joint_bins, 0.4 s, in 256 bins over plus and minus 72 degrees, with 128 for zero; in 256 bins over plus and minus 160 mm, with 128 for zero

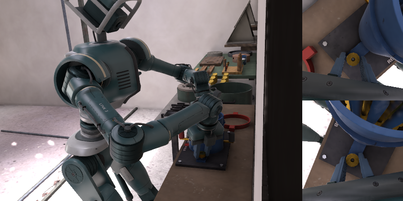R joints 63 38 -71 101 -92 88 -68, 412 -105 37, -20 28 -94, 80 60 1, 29. L joints 52 46 -65 121 -119 81 14, 410 115 38, 21 -27 -94, -80 -60 0, 34. Torso joints 406. Base. Camera 585 -1039 540, -33 90 -30, 94 32 -8

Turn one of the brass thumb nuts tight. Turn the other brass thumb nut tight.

117 139 133 153 100 111 225 55 138 122 125 104 163 135 26 57 128 128 128 128
